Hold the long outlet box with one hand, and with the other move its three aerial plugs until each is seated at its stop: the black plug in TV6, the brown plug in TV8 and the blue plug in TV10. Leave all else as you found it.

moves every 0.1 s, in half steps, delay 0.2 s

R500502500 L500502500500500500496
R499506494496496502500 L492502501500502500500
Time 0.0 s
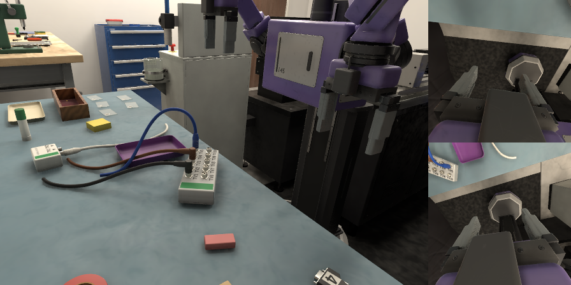C525 R505524446500600500453500588094e508468529 L561551363500600500453500588094e576459438

R497512486492490505500 L478502502500506500492
R494522472485482509500 L458502502500510500500
R491532463479474514500 L438502503500514500492
R490538453473468516500 L422502503500516500500
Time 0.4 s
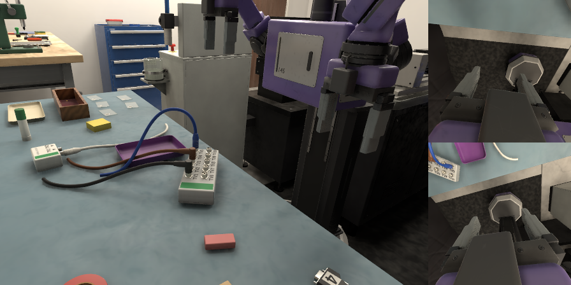C525 R504525444498600497449502586094e507469529 L559551364500600500455500589084e576460437

R490540449471464518500 L412504505500520500492e489506483
R489540447469462519500 L406504506500522500500e490506477
R489540447468462521500 L402504506500522500493e486510475
R491540445468462521500 L400502504500522502500e478514478
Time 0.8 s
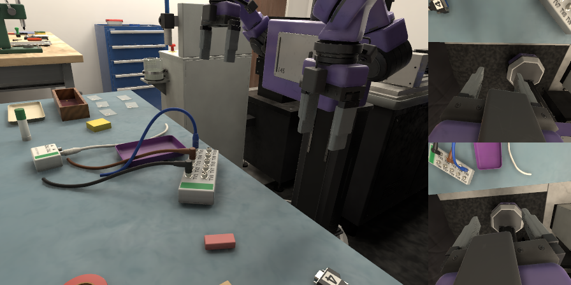C525 R503531436491598482434508575094e504471530 L546551364500600500464500593068e573461435

R491540445468462521500 L400502504500522502492
R491540445469462519500 L400502504500524502500
R491538447469462519500 L400504506500524500492e475520468
R493538446469462519500 L400502504500524500500e477520462
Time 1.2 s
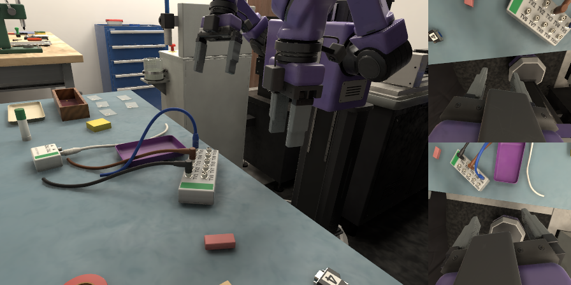C525 R501537428486592464420511558094e500475530 L531551365500600500475500597053e569464431

R493538446468460521500 L400502504500522502493
R493538446468460521500 L400502504500522502500
R493538446468462521500 L400504504500522502492
R494538448467462519500 L400504504500522500500
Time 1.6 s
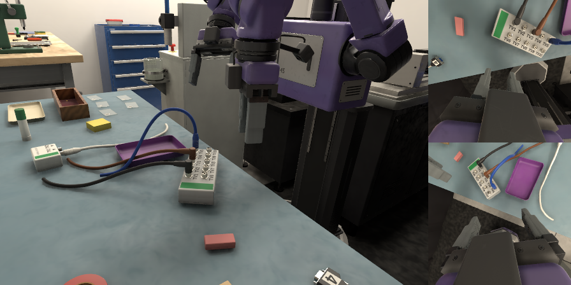C525 R500543419487583446408510539094e495480530 L515551365500600500488500599038e565467426

R496540448467462519500 L402506504500522500496
R495546444469464519500 L410518506500520502500
R495558438473466518500 L426532504500518502500
R497566438479474514500 L446544503500514502500
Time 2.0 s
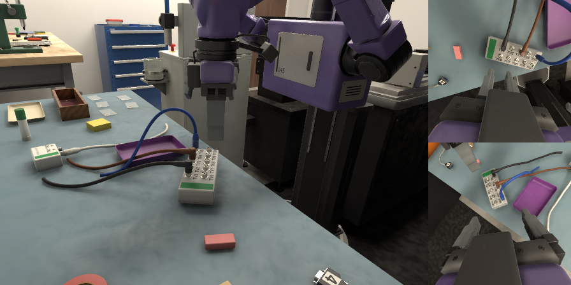C525 R499548411491572431402505518094e491487529 L500552366501600500499500600026e559474420

R497570444487482509500 L468546501
R498556458 L484538499
R498536476
hold
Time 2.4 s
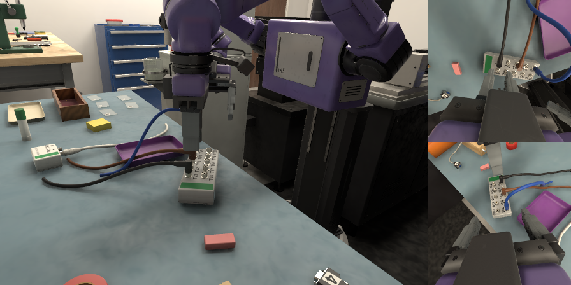C525 R499558402496565424400500506094e489495522 L493558366501600501505499600026e555480417

L500504502
hold
hold
hold
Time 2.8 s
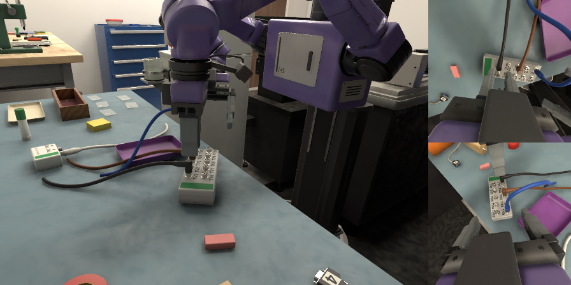C525 R499560401496565424400500505094e489496521 L493559366500600500506500600026e555480417

hold
R500502500
R500504500
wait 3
R500504498 L500504500
R499514484 L500510498
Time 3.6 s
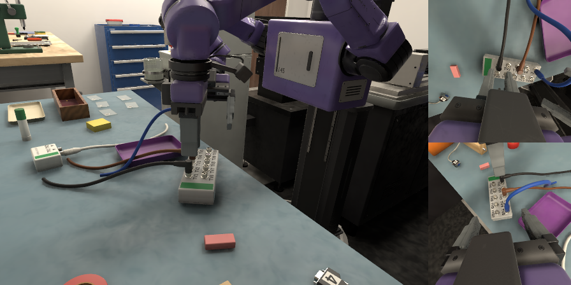C525 R499560401496565424400500505094e489496520 L493559366500600500506500600026e555480417

R497526466500500500494 L500520498498500500500
R496540450 L500530496
R497548440500500500495 L502536496
R497552438 L502538498
R497552438498500500497 L502534500
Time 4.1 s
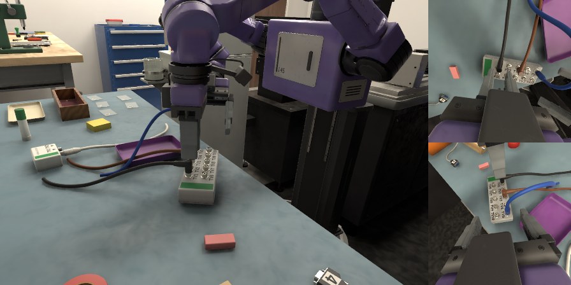C525 R498564396496565424400500505083e490500514 L493562366500600500506500600026e554481417

R497546446 L500530500e490512503
R498540454 L500524500500498500500
R497528470
L500510500
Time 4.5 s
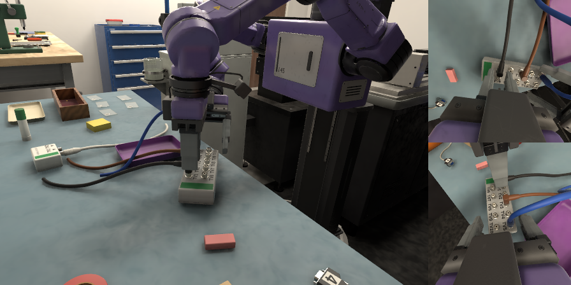C525 R498572386496564424400500505080e493507506 L493567365500600500506500600026e552483417

hold
hold
hold
R500502500500500500460
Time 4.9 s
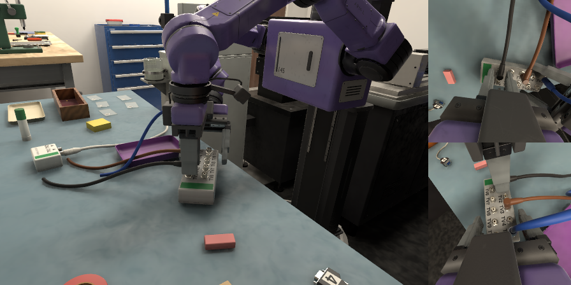C525 R498574383496564423400500505080e494509504 L493569365500600500505500600026e552484417

R500502500500500500460
R500502500500500500460
R500502500500500500490
R500502500500500500490
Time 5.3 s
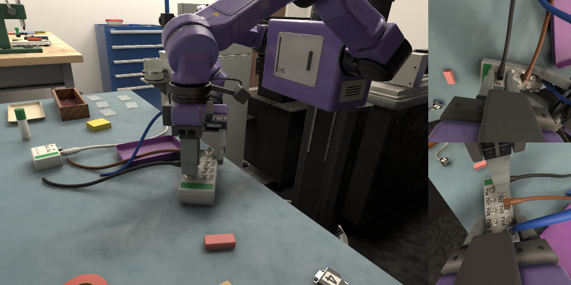C525 R498574383496564423400500505064e494509504 L493568365500600500505500600026e552484417

R500508500502500500490
R500516500
R500522500504500500500
R500528500506500499500
R500530500
hold
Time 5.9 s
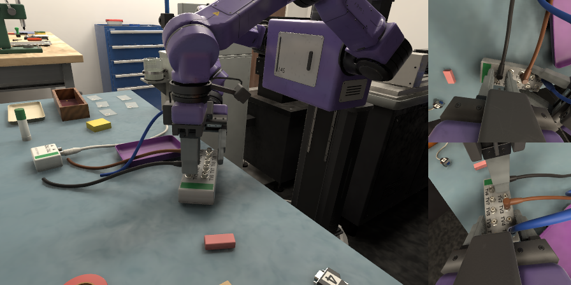C525 R498574383496564423400500505064e494510503 L493568366500600499505501600026e552484417

hold
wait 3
L496508494
L496510494
L496510494
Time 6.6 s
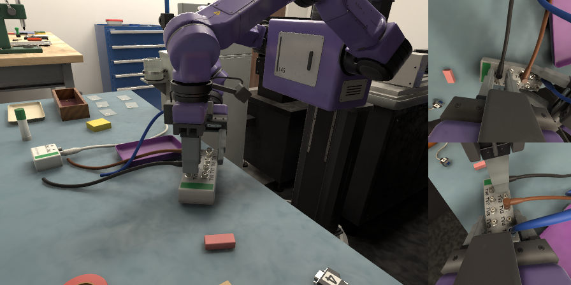C525 R498574383496564423400500505064e494510503 L493568366500600499505501600026e552484417

L496508494
hold
hold
hold
L498506496500500500474
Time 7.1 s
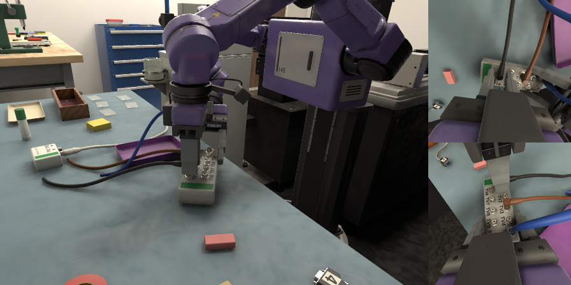C525 R498574383496564423400500505064e494510503 L493569365500600499505501600026e552484417

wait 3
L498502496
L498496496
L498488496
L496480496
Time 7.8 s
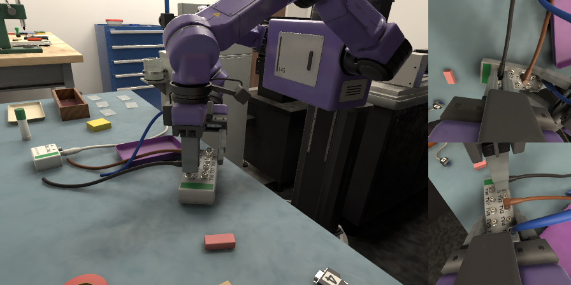C525 R498574383496564423400500505064e494510503 L493569365500600499505501600013e552484417

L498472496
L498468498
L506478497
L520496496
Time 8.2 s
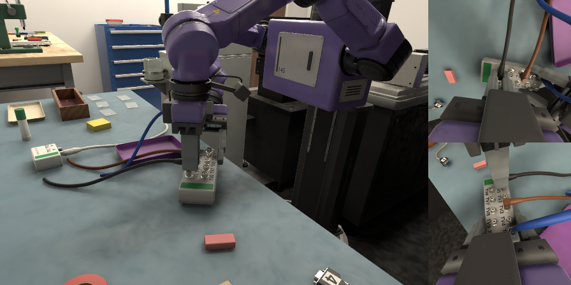C525 R498574383496564424400500505064e494510503 L493565365500600499505501600013e553483417

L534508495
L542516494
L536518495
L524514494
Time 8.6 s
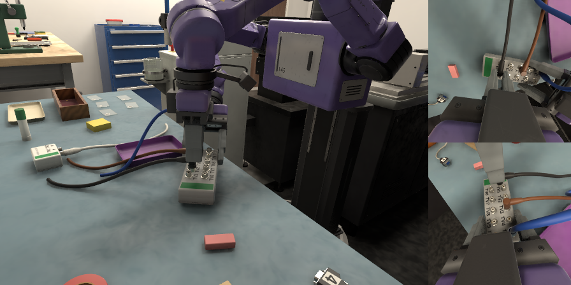C525 R498574383496564423400500505064e494510503 L496563365500600499505501600013e555479418

hold
hold
hold
hold
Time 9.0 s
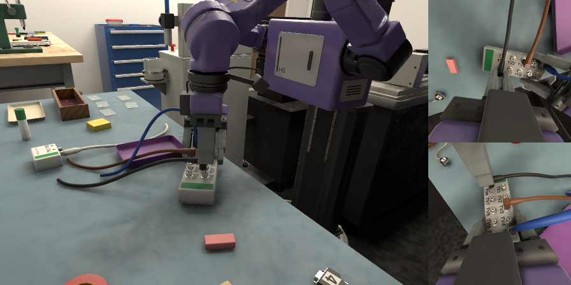C525 R498574383496564423400500505064e494510503 L500564365499600499505501600012e556478419

L498504496
L498498496
L500494496502500496500
L498490496501500494500
hold
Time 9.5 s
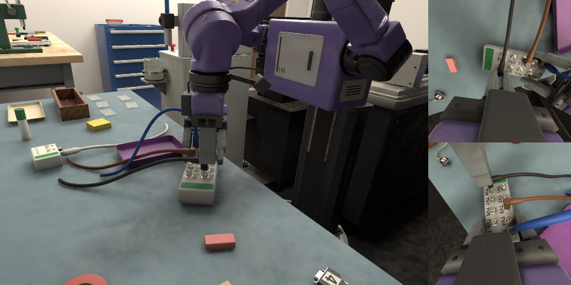C525 R498574383496564423400500505064e494510503 L501563365500600499505501600012e556477419

L498500496
hold
hold
hold
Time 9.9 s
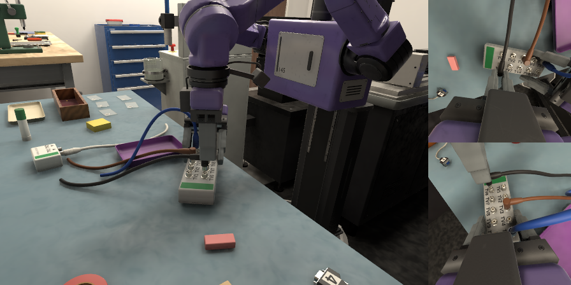C525 R498574383496564423400500505064e494510503 L501562365502600500505500600012e556478418

hold
L498512498
L498518498
L498524498
L496526496
L496528496
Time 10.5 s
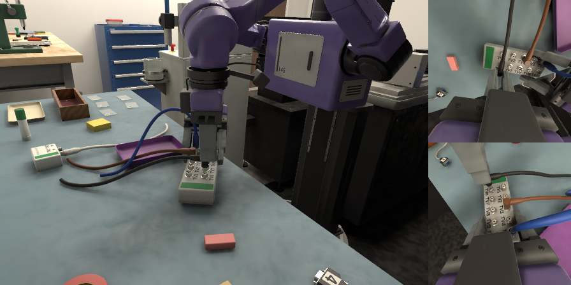C525 R498574383496564424400500505064e494510503 L501563365502600500505500600012e556478418

L496528496
L496530496
L498532496
L498530496
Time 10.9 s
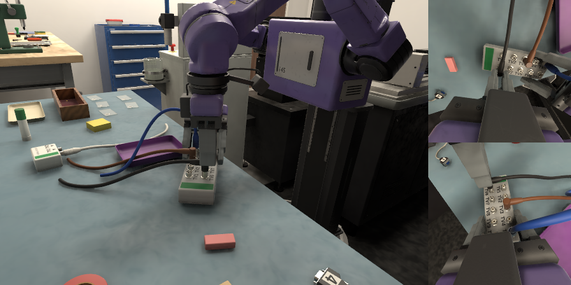C525 R498574383496564424400500505064e494510503 L501565365502600499505501600012e556479418

hold
L498512496
L498504496e497502508
L498502496e499500508
hold
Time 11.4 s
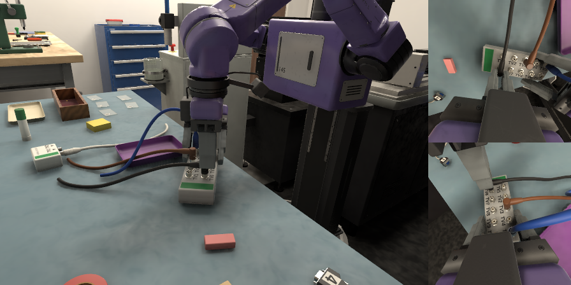C525 R498574383496564424400500505064e494510503 L501566365502600499505500600012e555479418

hold
hold
L498502498500500500514
hold
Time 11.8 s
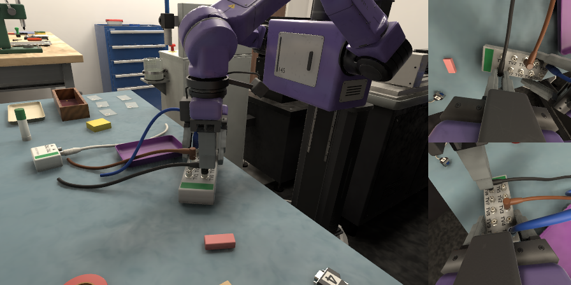C525 R498574383496564424400500505064e494510503 L501566365502600500505500600012e555479419

hold
L498506496
L498504496
L498488498
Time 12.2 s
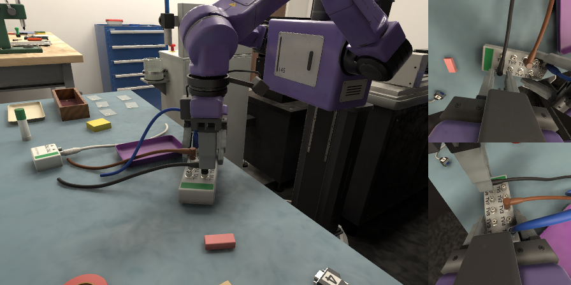C525 R498574383496564424400500505064e494510503 L501565365502600499505500600026e555479419

L494474504
L482470526
L468480551500502502500
L458496570e504488526
L456510574502502504500e506490520
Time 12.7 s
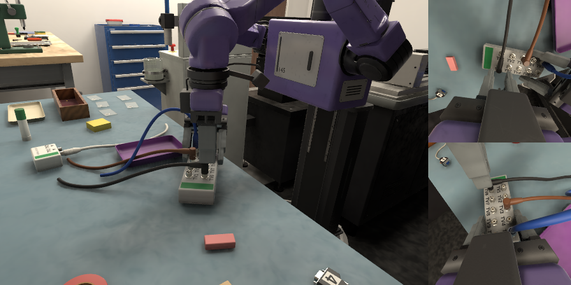C525 R498574383496564424400500505064e494510503 L500561367502600499505501600026e556477421

R500532500 L467528555502500502500e504496502
R500534500 L479544532e497504494
L489550513
L494550503
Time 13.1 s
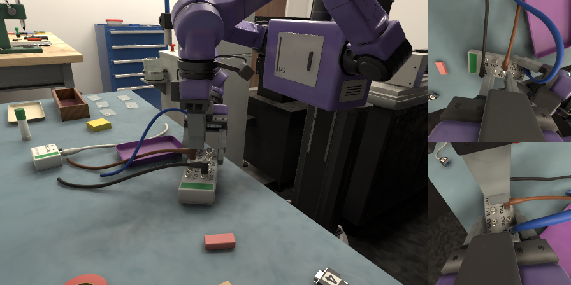C525 R498574383496564424400500505064e494510503 L494562378500600500505500600026e556476423

L496538498
hold
hold
hold
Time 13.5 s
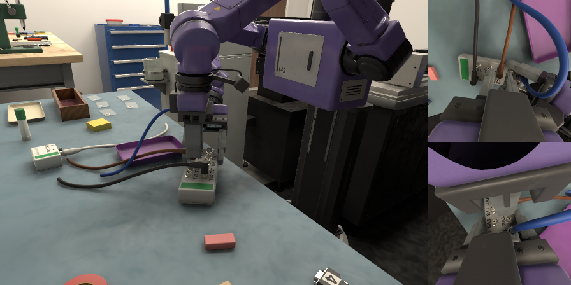C525 R498574383496564424400500505064e494510503 L494568379500600500505500600026e555478422

hold
hold
hold
L498506496500500500474
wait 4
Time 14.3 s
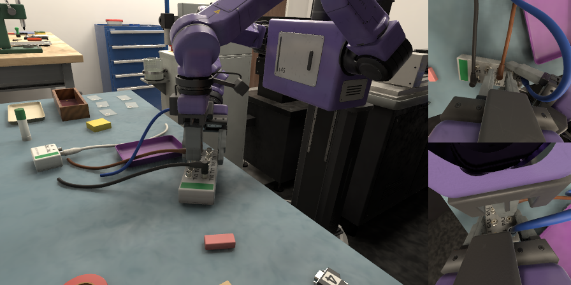C525 R498574383496564424400500505064e494510503 L494568379500600500505500600026e555478422

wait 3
L496502496
L496496496
L496488496
L496480496
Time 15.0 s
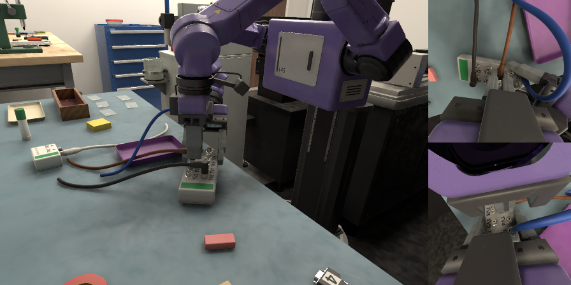C525 R498574383496564424400500505064e494510503 L494568379500600500505500600013e555478422

L498472496
L498468496
L508482497
L524500496
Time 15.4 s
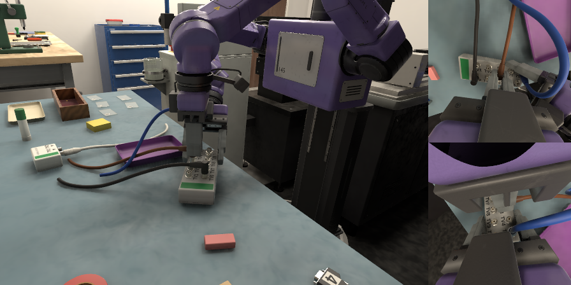C525 R498574383496564424400500505064e494510503 L494565379500600500505500600013e556476422

L536510495
L542516492
L534516493
hold
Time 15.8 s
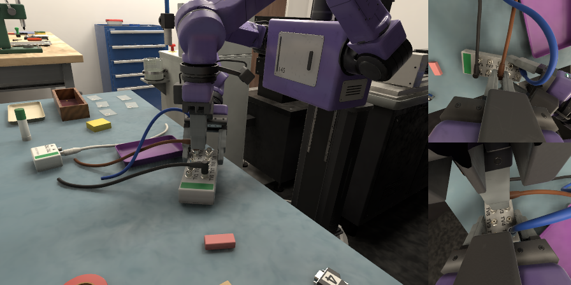C525 R498574383496564424400500505064e494510503 L497563379500600500505500600013e559473423

hold
hold
hold
L498512496
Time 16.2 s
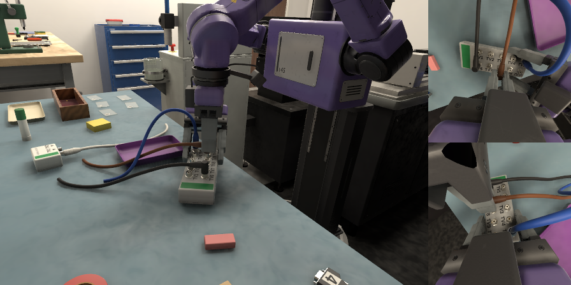C525 R498574383496564424400500505064e494510503 L501564379500600500505500600013e560472423

L498518496
L498524496
L498526496
L498528496
L498528496
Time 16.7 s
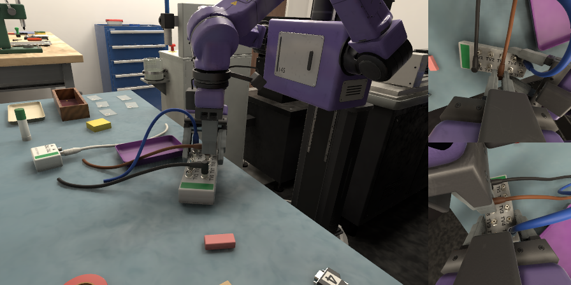C525 R498574383496564424400500505064e494510503 L501566379500600500505500600013e560473423

L498530496
L498534496
hold
hold
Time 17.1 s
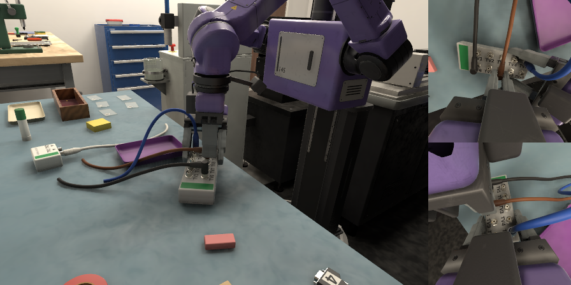C525 R498574383496564424400500505064e494510503 L501568379499600499505501600013e559473423

L498512496
L498504496
L498502496
hold
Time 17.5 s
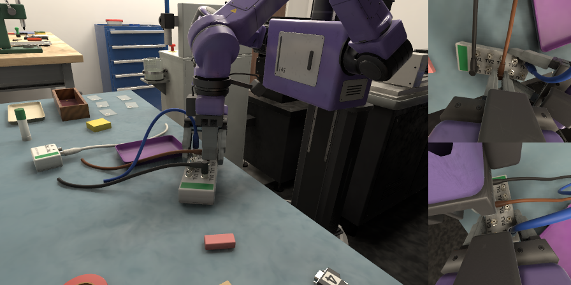C525 R498574383496564424400500505064e494510503 L501569379500600499505501600013e559473423

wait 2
R500520500502500500500 L498504496
R500510500500500500500 L498506496
R500504500
R500504500500500500511 L498506496500500500513
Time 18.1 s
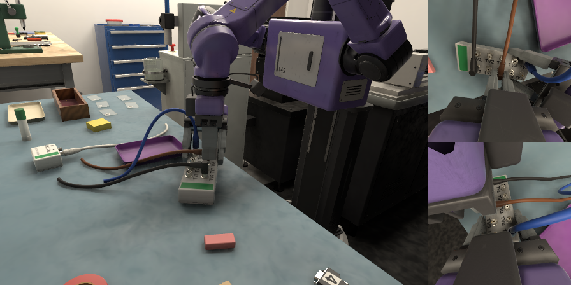C525 R498574383496564424400500505064e494510503 L501569379500600500505500600013e559473423

hold
hold
R500500500
R500500504 L500500502
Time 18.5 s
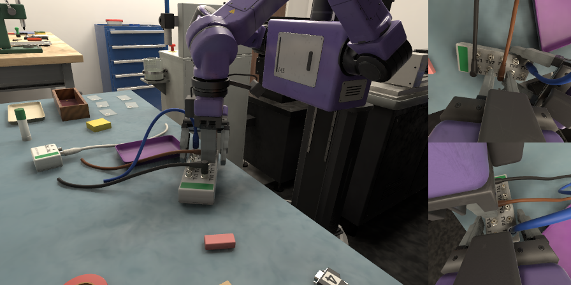C525 R498575383496565424400500505075e494509503 L501569378500600500505500600026e559473422

R502502524 L500486502
R504504544 L500472504
R505504558 L502464524
R505504560 L502466548
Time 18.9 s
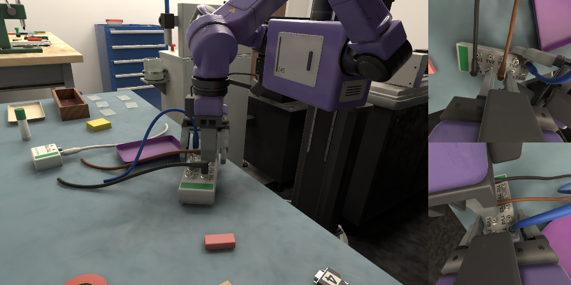C525 R498575386496565424400500505075e493508505 L501567378500600500505500600026e560473423

R504504544 L502480570e521476534
R502504526 L497496579e518480527
L481516564e506496503
L467528541
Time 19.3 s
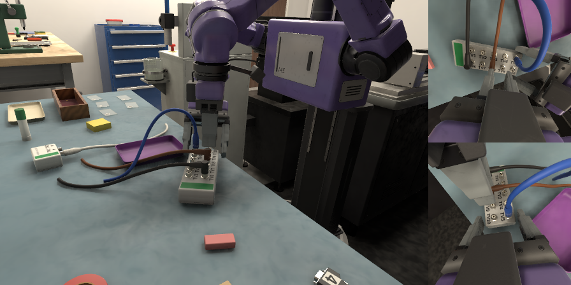C525 R498574393496564423400500505075e490505511 L501563387500600500505500600026e563469428

L460532519
L463532509
L474522504
hold
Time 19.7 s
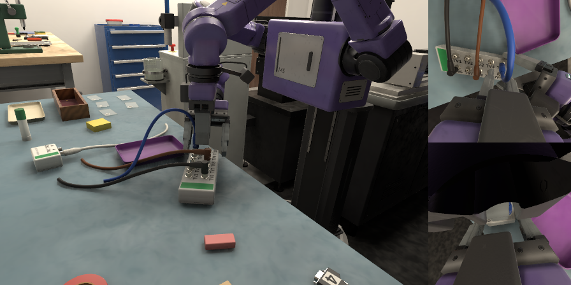C525 R498575394496564424400500505075e490505512 L496567392500600500505500600026e560471427

L496506500
R502502500500500500460
R500504500500500500460
R500504500500500500460
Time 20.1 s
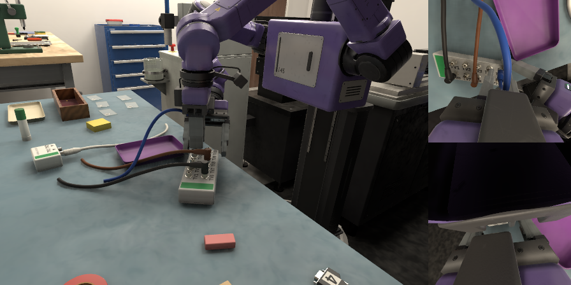C525 R498575394496564424400500505074e490505512 L494568392500600500505500600026e559473426

R500504500500500500490
R500504500500500498490
R500512500500500500490
R500518500502500500500
R500520500
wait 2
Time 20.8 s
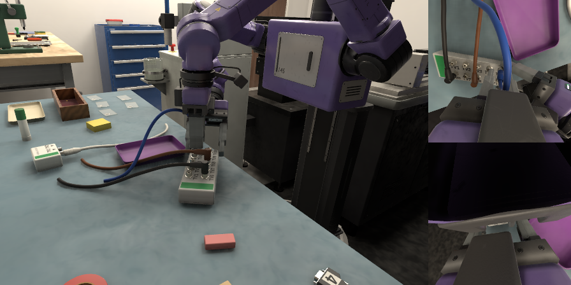C525 R498575394496564424400500505064e490505511 L494568392500600500505500600026e559473426

hold
hold
hold
L498502500
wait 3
L500504498502500500475
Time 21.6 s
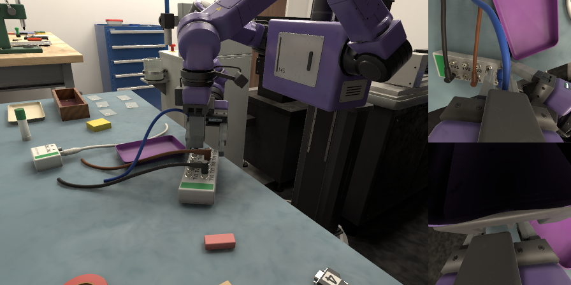C525 R498575394496564423400500505064e490505511 L494568392500600500505500600026e559473426

hold
hold
hold
hold
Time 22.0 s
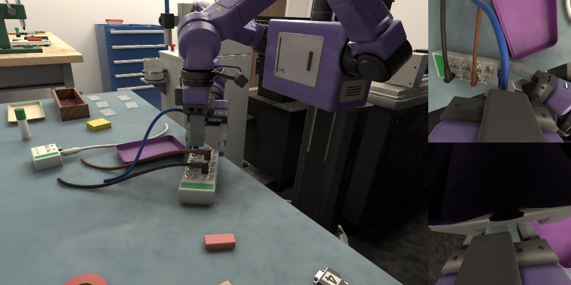C525 R498575394496564423400500505064e490505511 L494568392500600501505499600012e559473426

L500496498
L500490498
L500482498
L500472498
L500466498
L502468498
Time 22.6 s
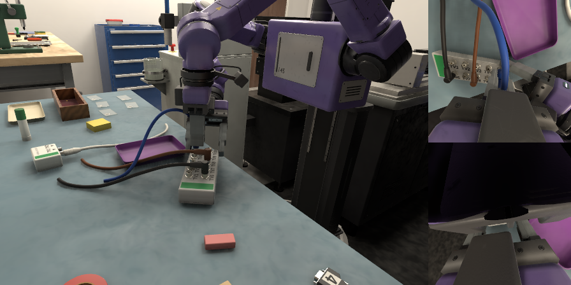C525 R498575394496564423400500505064e490505511 L494567392500600501505499600012e560472426

L516488499
L530502497
L542512496
L540514495
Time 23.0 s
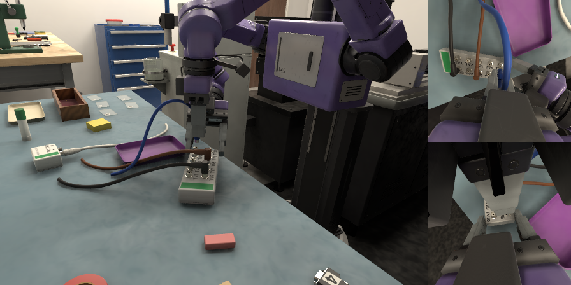C525 R498575394496564423400500505064e490505511 L496562392500600501505499600012e562470427

L528512496
L514508497500500498500
hold
hold
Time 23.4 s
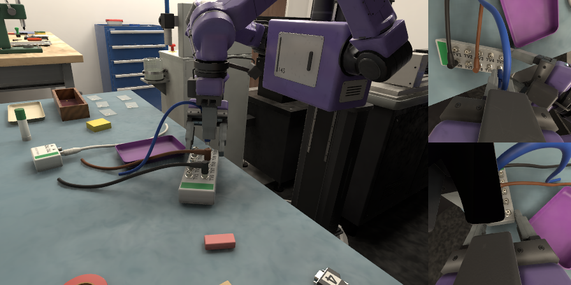C525 R498575394496564423400500505064e490506511 L502563392500600501505499600012e565467427

hold
L498510498
L498516498
L498522498
L498524498
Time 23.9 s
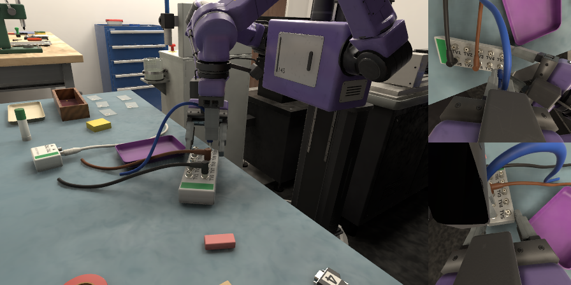C525 R498575394496564423400500505064e490506511 L502564392500600500505500600012e565468427

L498526498
L500526498
L500528498
L498530498500500500500
